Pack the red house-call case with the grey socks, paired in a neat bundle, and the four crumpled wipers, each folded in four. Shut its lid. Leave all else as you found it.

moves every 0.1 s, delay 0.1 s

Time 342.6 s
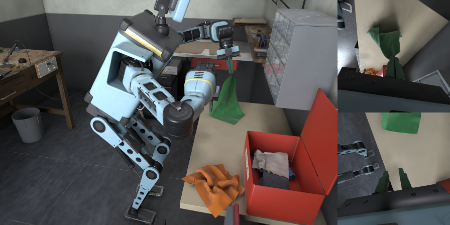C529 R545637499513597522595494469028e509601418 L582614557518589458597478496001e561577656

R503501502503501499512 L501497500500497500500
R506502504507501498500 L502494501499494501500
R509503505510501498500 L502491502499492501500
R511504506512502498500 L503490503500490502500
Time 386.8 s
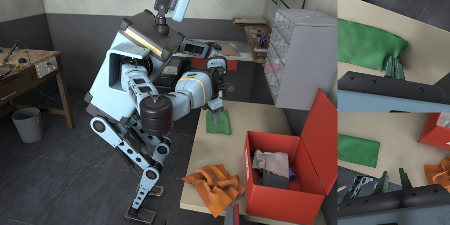C529 R551637475524597509530501405030e492590409 L570667552512599489516509598002e569605635

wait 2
R499500495501502500500 L500498498501500500500
R499499490503505501500 L499491494502500500500
R498497484504508501500 L499483490504499499500
R497496480504509501500 L498479488504499499500
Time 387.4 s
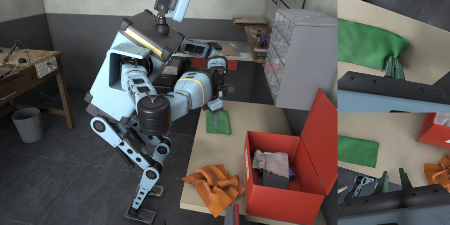C529 R550637472524597510525504403030e487590407 L570665551513599491516507598002e570603632

R496496479505510501500 L498479484505500499500e509487475
R496497479505510501500 L497482482505500500500e509485471
R497497479505510501500 L497483480505499500500e507488468
R497496479505510501500 L497485479505499499500
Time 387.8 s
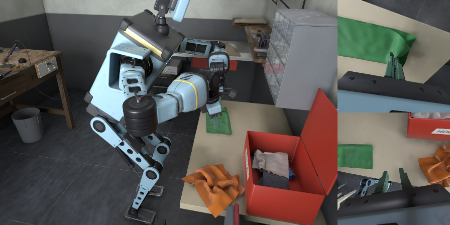C529 R549635463525596513511511401030e477588405 L569656544514599498515500599002e573598620

R497496479505510501500 L497487478506499499500
R497496479505510501500 L497490477506499499500
R497496478505510501500 L497492476506499499500
R497496479504510501500 L497495476506499499500
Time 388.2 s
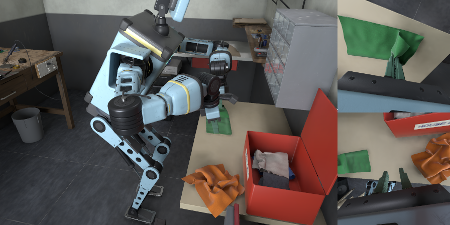C529 R547633454525595517496519402030e467587404 L567651534515599507514491599002e574595604

R497497484503508501500 L497496481505500499500
R498498489502506501500 L498497487504500499500
R499499495 L499498494
L500500498
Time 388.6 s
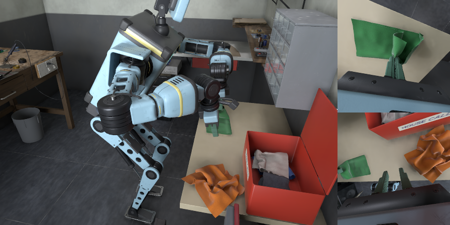C529 R546632448526595518485523404030e463586404 L566649527516598513513484598002e573594595

hold
hold
hold
R500500500501500500500
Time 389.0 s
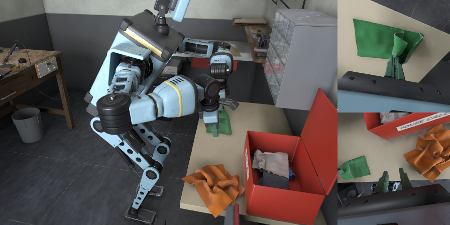C529 R546632448526595518485523404030e463586404 L566649527516598513513484598002e573594595

hold
L500500501
L501501506498500501500
L502502512495501501500
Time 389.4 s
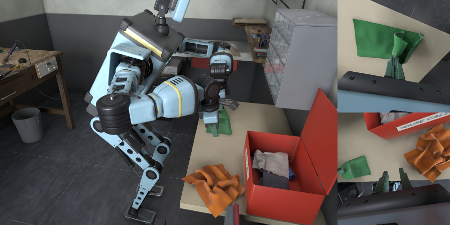C529 R546632448526595519485523404030e463586404 L566649528516598512513486598002e573594597

L502504519492501501500e503503533
L502505524491501502500e502503542
L503505526490501502500
L503506525490502501500
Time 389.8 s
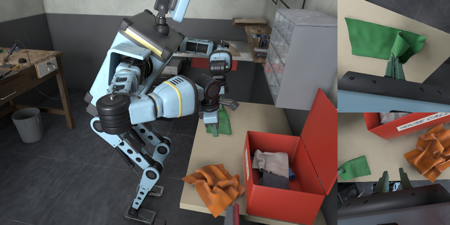C529 R546632448526595519485523404030e463586404 L568651537514599499515499599002e574596614

L503509525492502501500
L504511524492501501500
L504512523492501501500
L504513523493501501500
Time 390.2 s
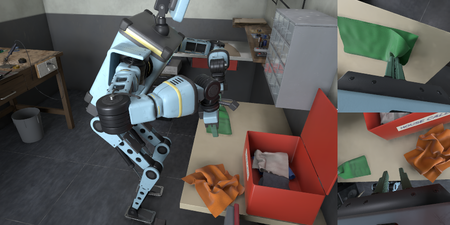C529 R546632448526595519485523404030e463586404 L569656547512598486517512598002e571600632

L503516521494501501500
L502518518495501501500
L502516512496500501500
L502512508497500501500
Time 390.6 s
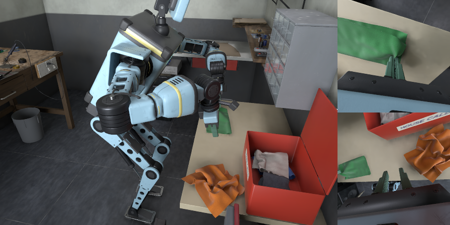C529 R546632448526595519485523404030e463586404 L570663555511597478518519596002e565604644

L501506504
hold
L500500500
hold
L500500500500500500529
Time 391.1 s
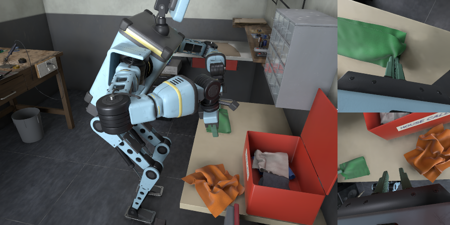C529 R546632448526595519485523404030e463586404 L570664556510597477518521596002e564605646

L501500502
L501499504
L501498505e499495504
L501498504
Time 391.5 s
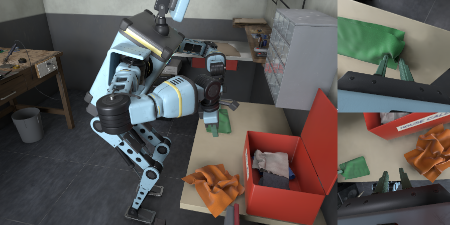C529 R546632448526595519485523404030e463586404 L571664557510597477518521596031e564604647

hold
hold
hold
L500498505502500499513
L501496508504500499500
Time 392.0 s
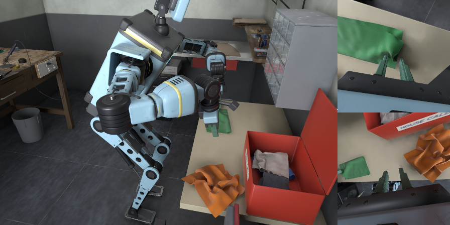C529 R546632448526595519485523404030e463586404 L571663558511597478518520596033e564603648

L501492507506499500500
L500487503507499501500
L499483499508499501500
L498482496508499501500
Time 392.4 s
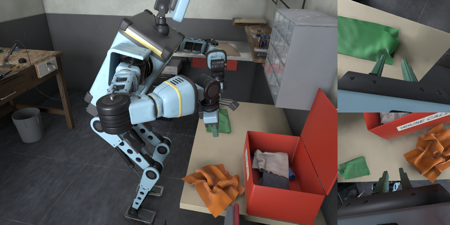C529 R546632448526595519485523404030e463586404 L571658560510599488517510598044e566600644

L499485495506499500500
L499490496504499500500
hold
L500498500
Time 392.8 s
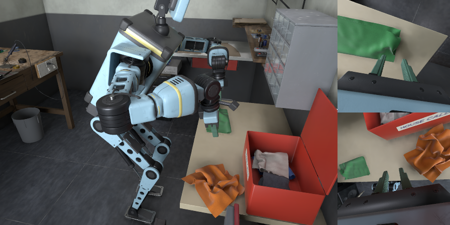C529 R546632448526595519485523404030e463586404 L571654559510599495516504599044e569597639

hold
hold
L499504499
L498509499500499500500
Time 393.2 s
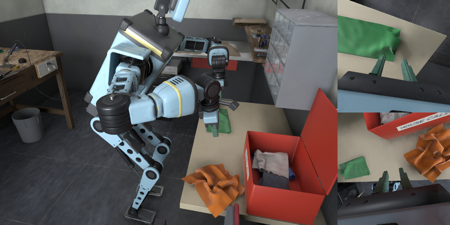C529 R546632448526595519485523404030e463586404 L570654559510599495516504599044e569598639

L496513498501498500500
L495515498501498500500e501505496
L495516498500498500500
L496516498500498500500
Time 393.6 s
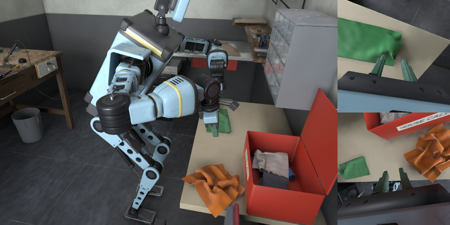C529 R546632448526595519485523404030e463586404 L569660558510599496513503599044e569600637

R500500500 L497517497
L498516497
L499513498
L500509499
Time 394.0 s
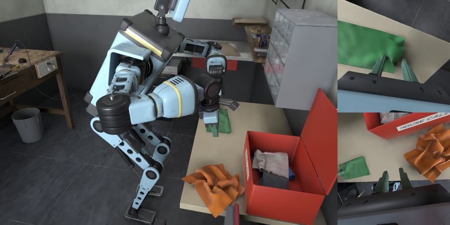C529 R546632448526595519485523404030e463586404 L568667557510599496512503599044e569604636

L500505500
hold
hold
L500502500500500500460
L500502500500500500460
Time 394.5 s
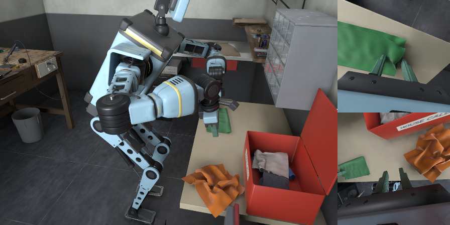C529 R546632448526595519485523404030e463586404 L568667557510599496512503599043e568605636

L500502501500500500463
hold
hold
hold
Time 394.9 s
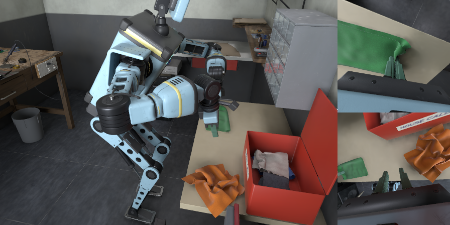C529 R546632448526595519485523404030e463586404 L568667557510599495512503599003e568605636

hold
hold
L500497497
L500491494
L499484490500500499500
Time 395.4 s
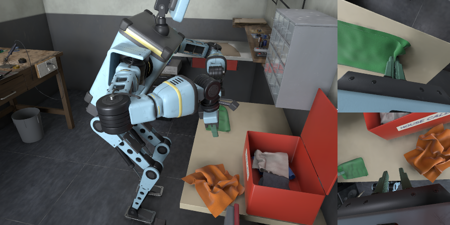C529 R546632448526595519485523404030e463586404 L568666555510599496512503599003e569604635

L498479488500500498500
L498480485502500499500e508487481
L499482482504500499500
L498484481505499500500
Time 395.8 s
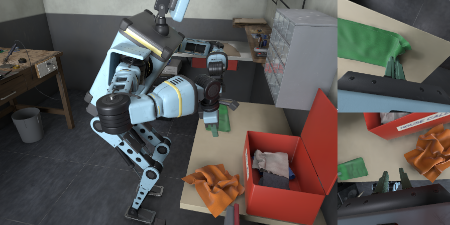C529 R546632448526595519485523404030e463586404 L567657549512599498512500599003e572600627

L497485481505499500500
L497487479505499499500
L498490478506500499500
L498492477506500499500
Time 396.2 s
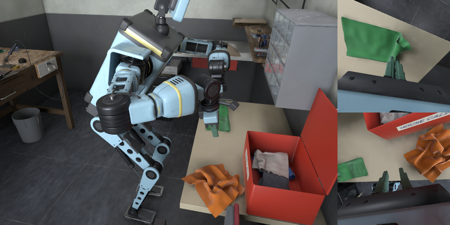C529 R546632448526595519485523404030e463586404 L566652540513599506511492599003e574597613

L498494476506499499500
L497496476506499499500
L497499477506500499500e497493465
L497502477506500499500e496488465
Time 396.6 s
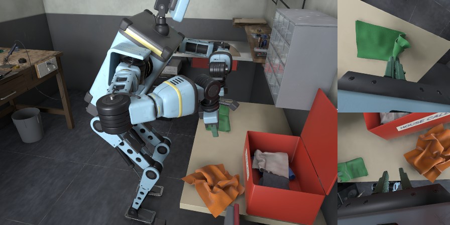C529 R546632448526595519485523404030e463586404 L565650530514598515510483598003e573594597

L497504477506499500500e495485467
L498504481504499500500
L499502487503500499500
L499501494
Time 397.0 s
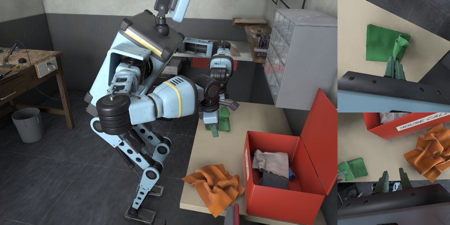C529 R546632448526595519485523404030e463586404 L564651522515596522509476597003e571591585

hold
hold
hold
L500503497502499500500
L500505493503499500500
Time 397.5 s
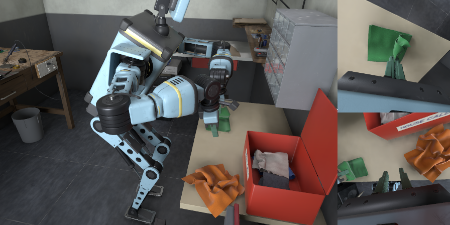C529 R546632448526595519485523404030e463586404 L564652522515596523509476597003e571591584

L499507489505500500500
L499509487505500500500
L498512486505499499500
L499513488505499499500
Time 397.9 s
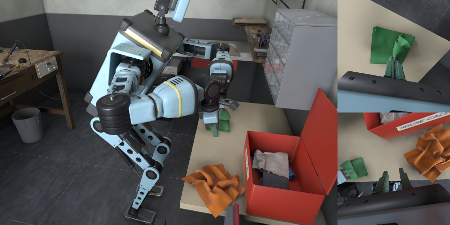C529 R546632448526595519485523404030e463586404 L563655517515594529508469595003e567593575

L499514490505500499500
L499514490504500499500
L499512492503500499500
L500508495502499500500
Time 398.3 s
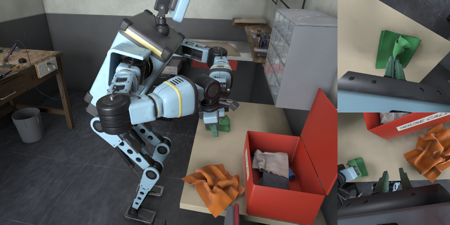C529 R546632448526595519485523404030e463586404 L563661512516592536507463593003e563596567

L500504498501500500500
hold
hold
hold
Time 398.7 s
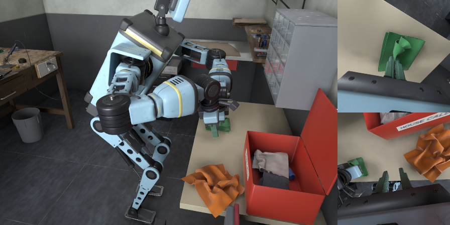C529 R546632448526595519485523404030e463586404 L563663511516591537507462592003e562597566

hold
L500500499500500500523
L500499497
L500499496499500500500
L500499497
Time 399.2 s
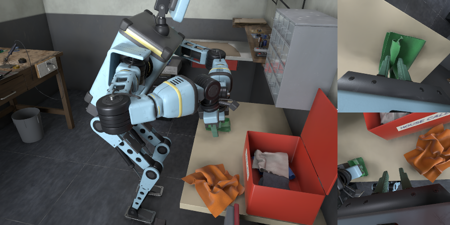C529 R546632448526595519485523404030e463586404 L563662510516592537507462592026e561597566

L500499499
hold
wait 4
L500499495498500501500
L499498489496500501500
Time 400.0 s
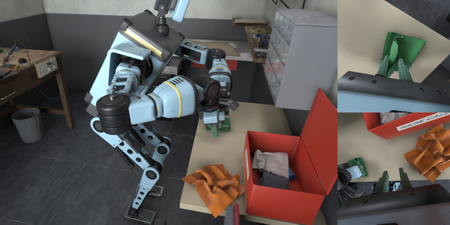C529 R546632448526595519485523404030e463586404 L563662510516592536507463593026e561597566

L498497485494501501500
L498496483493501500500e498496496
L499495482492501500500e499494497
L499494484492501501500
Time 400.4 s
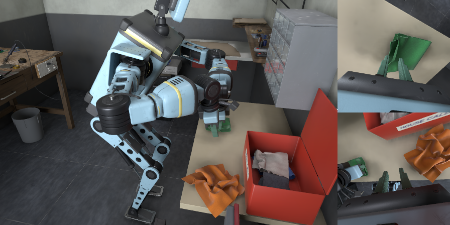C529 R546632448526595519485523404030e463586404 L562660503515595527508471595026e561595564

L499489489493501501500
L500484493493501501500
L501482499494501501500
L501482505495500501500
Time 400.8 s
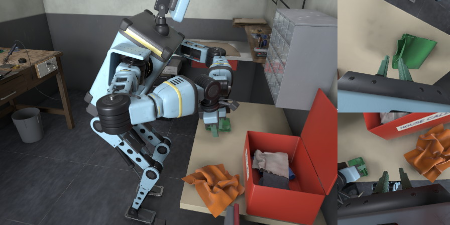C529 R546632448526595519485523404030e463586404 L562655499514598517510482598026e563593567

L501482508496500500500
L502483508496501500500
L502487506497500501500
L501491505498500501500
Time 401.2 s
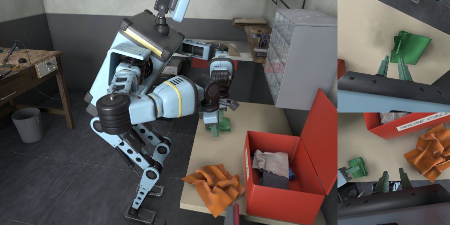C529 R546632448526595519485523404030e463586404 L562648502514599510511488599026e566590573

hold
L500498501
hold
hold
R502501508499500500504 L501497510499500500500
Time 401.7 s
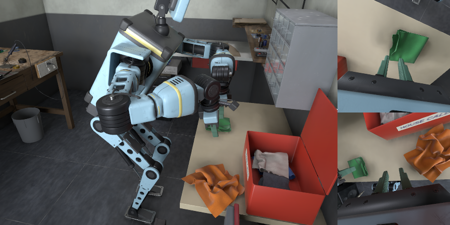C529 R546632448526595519485523404030e463586404 L562646503513599509511490599026e567590574

R504502517 L503493521498501500500e510494523
R507502527498500501500 L505488532498502500500e513492534
R508503532497500501500e532501503 L505486539498502500500e514492542
R508503535497499501500 L505485543497502501500e512494547
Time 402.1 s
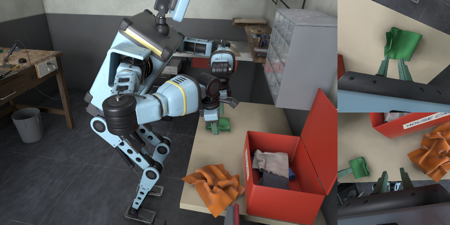C529 R548633456525595517484521404034e473587404 L564642513514599506513492599026e572587588

R508503535497499501500 L505485544497502501500e509494548
R508503535498500501500 L505487544498502501500
R508504534498500501500 L504491544498502501500
R508503534498500501500 L504494545499502500500
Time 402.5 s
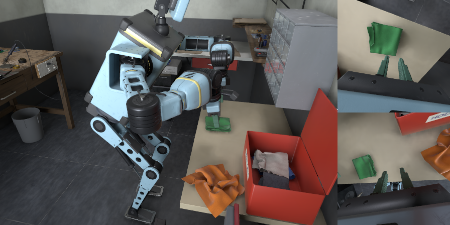C529 R552635471524596513485517403034e490588408 L566636532513599501516497599026e575585609

R508503535497500501500 L505497546499502500500
R509504535497500501500 L505497546499502500500e493498550
R509505534497499501500 L504497547500502501500e490497550
R507507533497499501500 L504497546500502501500e486498550
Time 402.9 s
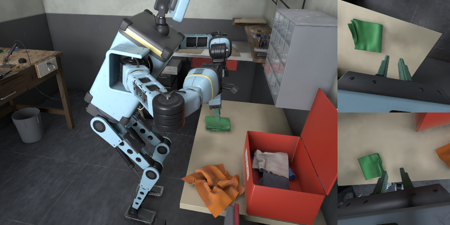C529 R556636486522597509485512402034e507590416 L568635552513599499519499598026e572585631

R507509533497500501500 L504498546499503500500e482501549
R508510534496500501500 L504499546e479501548
R507510534496499501500 L504501546e476501546
R507508533496499501500 L505500546e472499545
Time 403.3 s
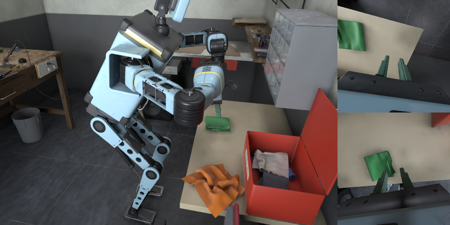C529 R559640500521598504485507401034e523592428 L570634572512599497522500598026e563585653

R507509533497499501500 L505502545e470500541
R507510533497499501500 L503503536
R508510532496499501500 L502502524
R508513531496500501500 L502500512
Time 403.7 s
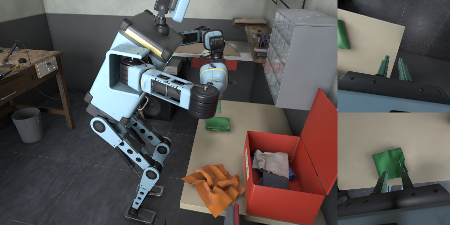C529 R563644515519598499487501401034e534594443 L572635589512599497522500598026e552586667

R507516530497500501500 L501500504
R506519528497500500500e514506532
R505520526497500500500
R504517521498500500500
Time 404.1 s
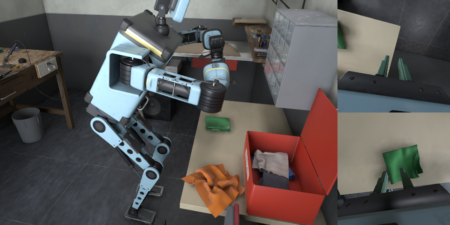C529 R566651527518598493486495401034e541597457 L572635590512599497522500598026e552585668

R503513515498500500500
R502506507
L500500500500501500500
hold
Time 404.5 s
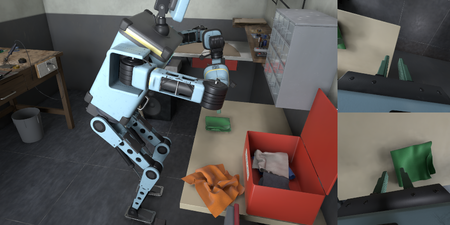C529 R567656532517598490486493401034e542599462 L572635591512599497522500598026e552586668

hold
R499504499
R499508497
R498513496
